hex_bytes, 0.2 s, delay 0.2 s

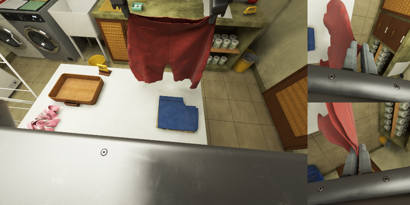R 247 257 538, 27 88 39, 3 -42 91, 4. L -117 247 572, 4 91 42, 9 -42 90, 9. Base. Head 5 62. Camera 816, 0 88 47, 100 0 0

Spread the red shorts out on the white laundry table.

800800800800800800F38800800800800800800F43800800800800800
